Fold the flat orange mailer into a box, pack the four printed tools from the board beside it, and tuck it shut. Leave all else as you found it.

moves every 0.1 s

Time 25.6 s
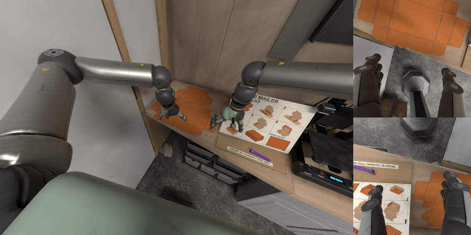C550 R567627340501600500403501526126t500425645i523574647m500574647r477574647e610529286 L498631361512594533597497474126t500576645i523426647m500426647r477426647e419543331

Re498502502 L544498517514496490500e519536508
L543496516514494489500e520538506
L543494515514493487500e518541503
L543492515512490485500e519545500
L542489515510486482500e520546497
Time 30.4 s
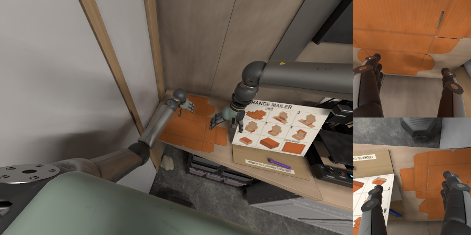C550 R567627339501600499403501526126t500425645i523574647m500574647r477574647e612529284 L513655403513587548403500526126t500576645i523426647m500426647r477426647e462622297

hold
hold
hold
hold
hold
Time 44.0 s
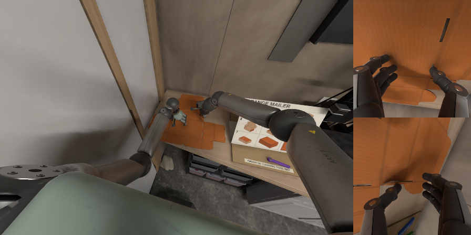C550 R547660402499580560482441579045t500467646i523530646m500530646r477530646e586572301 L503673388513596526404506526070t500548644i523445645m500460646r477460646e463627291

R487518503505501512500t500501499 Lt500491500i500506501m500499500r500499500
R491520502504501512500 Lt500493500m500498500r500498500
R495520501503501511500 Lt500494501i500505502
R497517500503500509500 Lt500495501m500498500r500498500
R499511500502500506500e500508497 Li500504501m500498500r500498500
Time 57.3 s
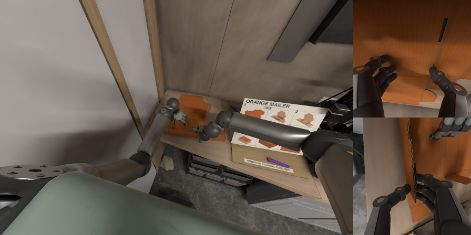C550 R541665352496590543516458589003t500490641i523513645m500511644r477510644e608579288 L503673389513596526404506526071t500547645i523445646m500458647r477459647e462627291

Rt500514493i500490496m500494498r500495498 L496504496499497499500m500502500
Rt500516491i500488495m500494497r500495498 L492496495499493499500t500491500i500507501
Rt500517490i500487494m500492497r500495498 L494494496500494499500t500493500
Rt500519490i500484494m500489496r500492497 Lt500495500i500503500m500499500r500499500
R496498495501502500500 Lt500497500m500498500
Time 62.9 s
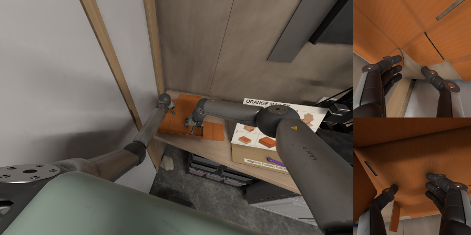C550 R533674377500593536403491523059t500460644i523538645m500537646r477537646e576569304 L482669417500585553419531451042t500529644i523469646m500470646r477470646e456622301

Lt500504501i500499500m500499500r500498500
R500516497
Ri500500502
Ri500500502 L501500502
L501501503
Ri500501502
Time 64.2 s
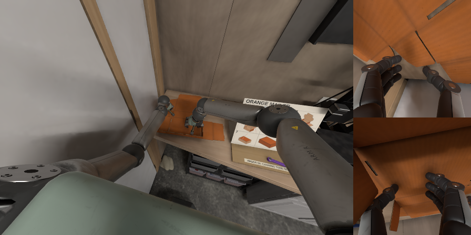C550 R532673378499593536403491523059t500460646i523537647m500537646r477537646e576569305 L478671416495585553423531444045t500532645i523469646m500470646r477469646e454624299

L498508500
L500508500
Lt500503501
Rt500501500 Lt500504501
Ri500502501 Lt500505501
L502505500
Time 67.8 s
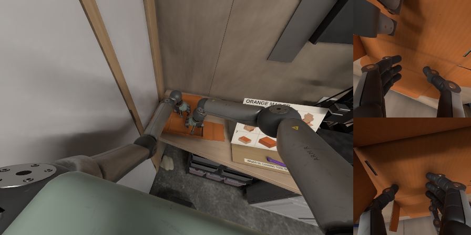C550 R533673378500593536403491523059t500461645i523538646m500537646r477537646e576569304 L513671406526592528403525507046t500533645i523469646m500470646r477469646e468615306

L500508498499515496500e503494506
L496500499499510501500
L492488501500502508500
L483479505501497513500
L475482506502496515500
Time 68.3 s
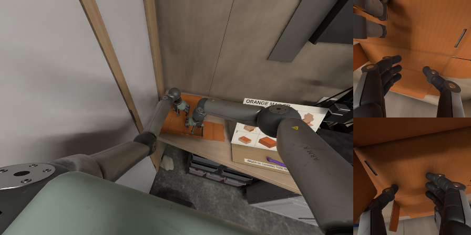C550 R533673378500593536403491523059t500460645i523537646m500537646r477537646e576569304 L510667406521595524403517519046t500533645i523469646m500470646r477469646e467614308

R496511498500496501500 L467492511501496514500
R492502501500491501500 L461504518499497511500
R487495503500490501500t500502501 L467507518498498507500t500496500i500503501m500503501r500503501
R484490503501494501500 L483503508t500495500i500504501m500504501r500504501
R479489502t500501500i500499499 Lt500495500i500504500m500505500r500505500
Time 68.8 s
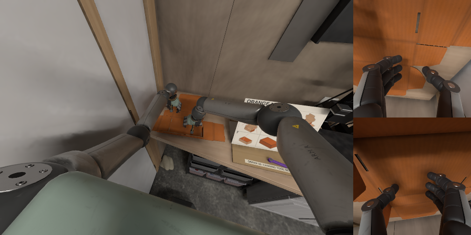C550 R528671377495594535401490513058t500461646i523541648m500537646r477537646e576567302 L494667411504597524401500514042t500531645i523471647m500471647r477471647e461609311

R471494501t500499499i500497498 Lt500495500i500505500m500506500r500506500
R473501501 L501498496t500494500i500506500m500506500r500506500
R483507501i500498499 Lt500494500m500505500r500506500
R494511501 L500500500t500495500i500505500m500506500r500506500
R499512500500500500500 Lt500495500i500505500m500506500r500506500
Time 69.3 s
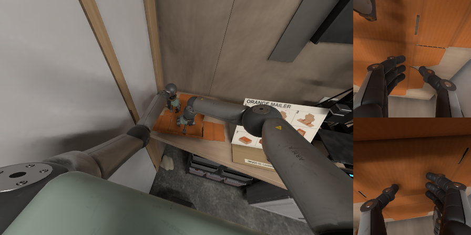C550 R517673379495593535401490513059t500461645i523538646m500537646r477537646e565570304 L494666411504597524401500514026t500523645i523478647m500479647r477479647e461610312

R501511498 Lt500495500i500505500m500506500r500506500
R501515498 Lt500495500i500505500m500506500r500506500
R501517498t500499501 Lt500495500i500506500m500506500r500506500
Ri500499501 Lt500495500i500506500m500506500r500506500
Lt500495500i500506500m500506500r500506500
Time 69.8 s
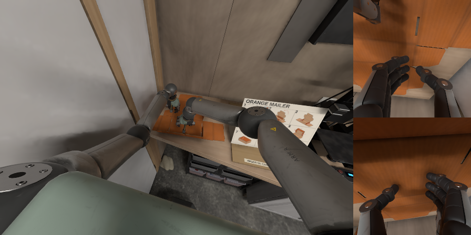C550 R517674381496593536401491513058t500461644i523538645m500537646r477537646e563572305 L494666412504597525401500514011t500517645i523486647m500488647r477488647e461609314

Rt500499502i500499502 Lt500495500i500506500m500506500r500506500
Rt500498502 Lt500495500i500506500m500506500r500506500
R501517497 Lt500495500i500506500r500505500
Rt500498502i500499502 Lt500495500i500505500
Lt500495500
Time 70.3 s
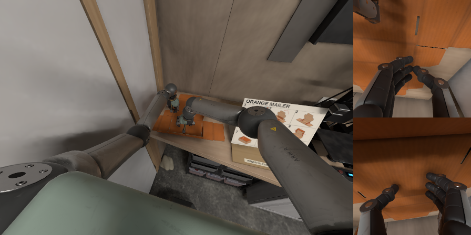C550 R517673381496593536401491513058t500461644i523538646m500537646r477537646e563571305 L494666412504597525401500514000t500510645i523494647m500494647r477495647e461609314

Rt500498502i500499502 Lt500495497i500503498m500504498r500503498
Lt500488494i500506497m500508496r500506497
Rt500498502i500499502 Lt500494497i500503499m500505498r500503499
Lt500498499i500500501m500504498r500500501
Rt500498502 Li500499501m500504499r500498501
hold
Lm500503499
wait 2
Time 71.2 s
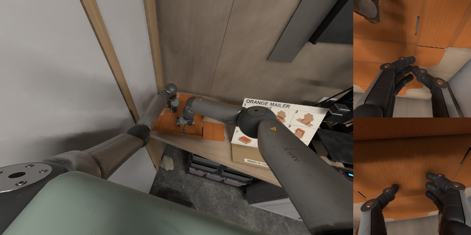C550 R517673381496593536401491513059t500461645i523538647m500537646r477537646e563571305 L494666412504597525401500514000t500508644i523498646m500494648r477498646e461609315

L501502501
Rt500497501
hold
hold
L499499501502494498500t500500499i500497500m500501498r500498500
Ri500500501 L499499501504487495500t500511501i500487501m500490500r500487501
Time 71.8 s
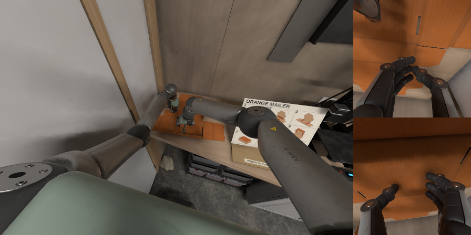C550 R517673381496593536401491513059t500461645i523537647m500537646r477537646e563571305 L494666412504597525401500513000t500508644i523498646m500494648r477498646e461610314

L499499500504485494500t500521501i500479501m500481500r500476501
L499498500504485494500t500523500i500475500m500477500r500480500
L499498501505485495500t500517500r500482500
Ri500501501 L499499501505485495500i500489500
L499499501505485494500
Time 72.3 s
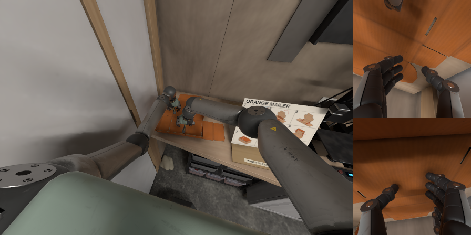C550 R517673381496593536401491513059t500461645i523537647m500537646r477537646e563571305 L494665413505594535402511486041t500530645i523472646m500471647r477473647e460616308

L499499500505486494500
L499499500505486495500
L499499501505485495500
L499499501504485494500
L499498501504485494500
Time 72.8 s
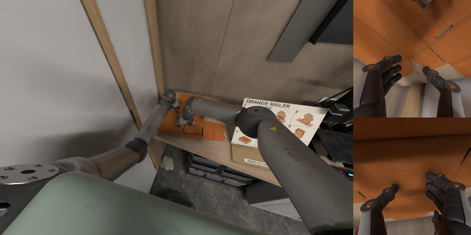C550 R517673381496593536401491513059t500461645i523538646m500537646r477537646e563571305 L493664413504589546412526459046t500533645i523469647m500469647r477469647e458621303

L499499500505485495500
L496499501505486496500
L483503504503490500500
L471508507502494505500
Rt500496501 L466513508501496506500
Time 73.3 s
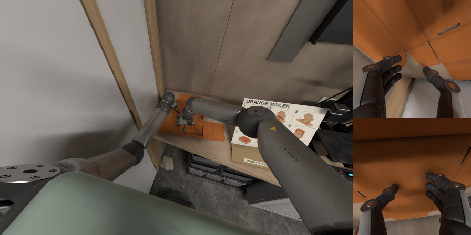C550 R517673381496593536401491513059t500461645i523538646m500537646r477537646e562571305 L487664413497585552424532444046t500533645i523469647m500469647r477469647e453623301

R501518498 L471514507501498505500
Ri500501502 L481515504
L494513502
L500510501
Ri500502502 L502508501
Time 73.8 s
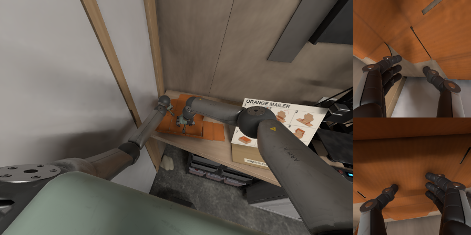C550 R517673381496593536401491513060t500460645i523537646m500537646r477537646e563571305 L477671415491584553424529442046t500533645i523469647m500469647r477469647e450623301

Rt500497502
hold
Ri500502502
hold
Ri500503501 L501502501
Rt500497501 L507501499500499500500
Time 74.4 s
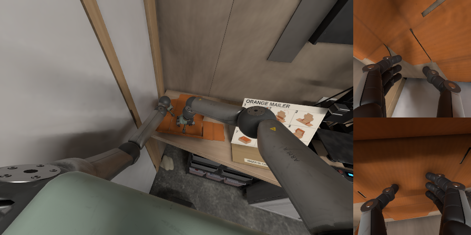C550 R517673381496593536401491513059t500461645i523537647m500537646r477537646e563571306 L477672416491584553424528442046t500532645i523469647m500469647r477469647e450623301

L514501498t500501500
L518501498
L517501498
Ri500503502 L514502497
Lt500496499
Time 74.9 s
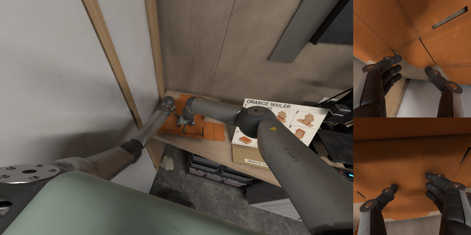C550 R518673381497593535401491514061t500459645i523536646m500537646r477537646e564571305 L483672415490584554423528442051t500538646i523469647m500469647r477469647e453622302

L510503496t500494499
Lt500493499
Rt500499501i500506502 L510503496498500497500t500492499
L509502495497503492500t500490499
Rt500500501i500506502 L508501494496506486500t500489498e515510483
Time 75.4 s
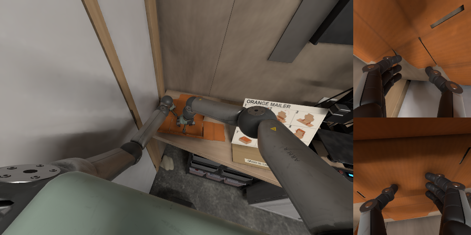C550 R518673381496593535401491513060t500459645i523536646m500537646r477537646e564571305 L483671415497585553423532445052t500539646i523469647m500469647r477469647e453623301

Ri500507502 L508500494496507483500t500488498
L509500494497507483500t500487498
L509500494497508484500t500485498
Rt500501501i500508502 L507500495497507485500t500485497
Ri500509502 L509500495497505489500t500484497
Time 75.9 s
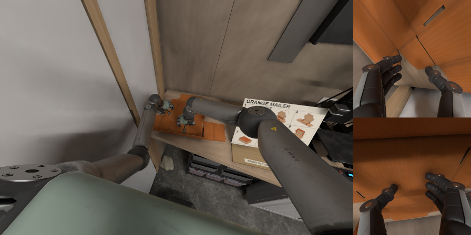C550 R518673381497594535401491514061t500459645i523536646m500537646r477537646e564571305 L482670414526584548425549455051t500538645i523469647m500469647r477469647e461625296

Rt500502501 L511499496498502493500t500483497
L512497496498500496500t500482497
Ri500510502 L513495496t500481496
Rt500503501 L515494496498499498500t500481496
Ri500511502 L516495496499499499500t500481496
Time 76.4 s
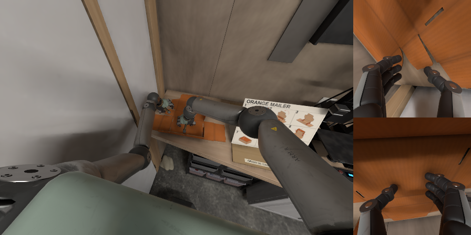C550 R519673381497594535401491514061t500459645i523535646m500537646r477537646e564571305 L483666414527584548426550456048t500534645i523469647m500469647r477469647e463624297

L515498496t500482496
Rt500504501i500513502 L511502497498499498500t500484496
Rt500505501i500513502 Lt500484496
hold
Ri500514502 L512505497t500487497
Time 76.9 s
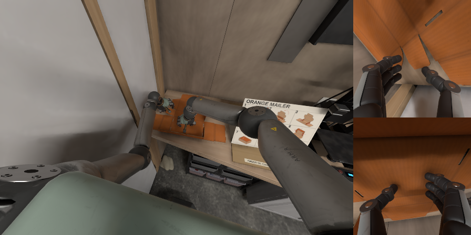C550 R519673381497593535401491514061t500459645i523535646m500537646r477537646e564571306 L483665414526584547425549455043t500530644i523469647m500469647r477469647e463624297

Rt500506501i500515503 L516501497499502499500
Ri500515503 L521497496499505501500t500488498
Rt500506501i500516503 L527497495499507503500t500488498
Rt500507501 L532499495499509504500t500489499
Ri500517502 L536502494499509505500
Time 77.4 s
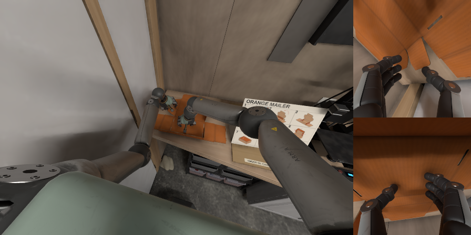C550 R520673382497593536401491514061t500459646i523534647m500537646r477537646e564572306 L489659414523586545416541464044t500531644i523469647m500469647r477469647e463623300

Ri500519502 L538504493499509506500t500490499
Rt500507500 L540509493499509507500
Ri500519502 L539514495498508507500
Ri500519501 L529520500494504500500t500493501
Rt500506500i500518501 L514508507492499494500t500505502
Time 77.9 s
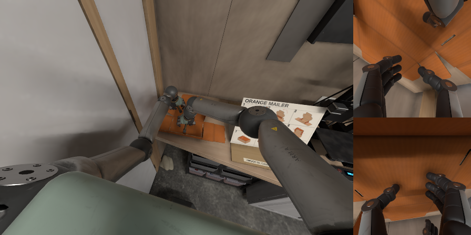C550 R518673381496593535401490513056t500464645i523539647m500537646r477537646e562571305 L503660411517591538409529472035t500522643i523469647m500469647r477469647e462619304

Rt500504500 L507500503490497492500t500510502
Rt500502500 L505499502490497492500t500510501
Rt500501500 L507503502491497493500
Rt500501501i500515501 L509507503491497495500t500504500
L509509502491497495500
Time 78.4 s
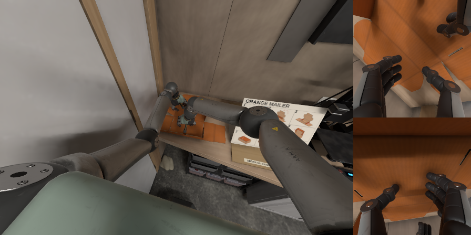C550 R519673381496593535401490514058t500462644i523539646m500537646r477537646e563571306 L508661411527594523415534461045t500532645i523469647m500469647r477469647e470611310

Rt500502501i500515501 L508509503492497495500
Rt500502501 L509514503491497495500
Rt500502501i500513501 L510518503491497496500
Ri500512501 L508520501
Rt500502501i500512502 L504519500498500499500
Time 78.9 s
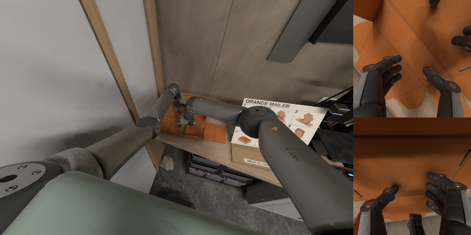C550 R518673381496594535401491514058t500461645i523540646m500537646r477537646e563571305 L514670411532594512419534453046t500532645i523469647m500469647r477469647e472600319

L501513500
Rt500502501i500511502 L498506501501500500500
L496499501503503503500
Rt500502501 L494492501504507506500
Ri500511502 L493486501505509507500
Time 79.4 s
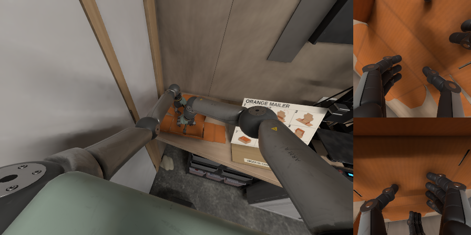C550 R518673381496593535401491514059t500460645i523539647m500537646r477537646e563571305 L513669411528595514414531460045t500532645i523469647m500469647r477469647e471600319

L493486500505509508500
L491491500505509508500
L490495501504510507500
L490498500504511507500
Ri500511501 L490497500504511507500
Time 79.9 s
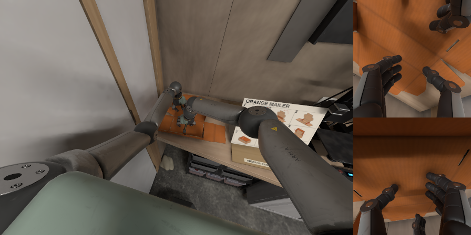C550 R518673381496593535401491514060t500460645i523538647m500537646r477537646e563571305 L509664411518597518405521478046t500532645i523469647m500469647r477469647e469605316

L489497500504510506500
L488498501504511506500
Rt500503501i500510501 L484503503504513508500
Ri500510502 L480507505504514509500
L478508506503515508500
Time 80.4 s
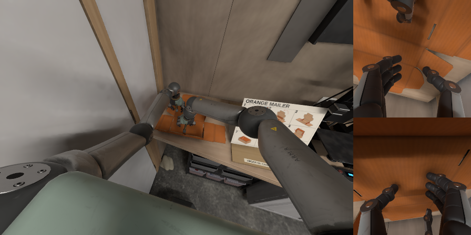C550 R518673381497593535401491514060t500460645i523539646m500537646r477537646e563571306 L501664411508597523400508502046t500532645i523469647m500469647r477469647e464607316

L478508506503514508500
Rt500504501 L486505504502509505500
Ri500510502
Ri500510502 L499501501
Lt500499501i500502500m500502500r500502500
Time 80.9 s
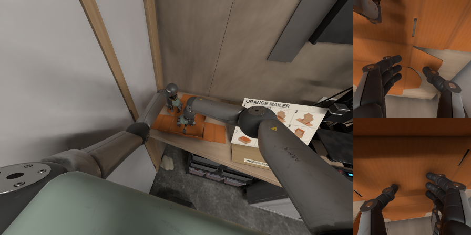C550 R518673381497593535401491514060t500460645i523538647m500537646r477537646e563571305 L495666413504597524401500516046t500532645i523469647m500469647r477469647e460607316

Lt500496501i500505500m500505500r500505500
Lt500495500i500505500m500505500r500505500
Rt500505501i500509502 Lt500495500i500505500m500506500r500505500
Lt500494500i500505500m500506500r500505500
Lt500495500i500505500m500506500r500505500
